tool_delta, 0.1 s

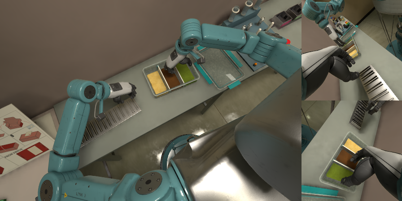R 104 681 394, 43 89 15, -88 45 -13, 66, tips 15 7 124, 21 86 125, 4 91 125. L -135 660 242, 0 100 0, -84 0 -55, 29, tips 15 -25 124, 21 -69 125, 4 -69 125. Base. Camera 786, -5 94 33, 100 5 0

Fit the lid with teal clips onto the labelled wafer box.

R503477514500504526478t500514500i500488500m500488500 L487449506500500488501t500500500i500500500m501500500 B500500500
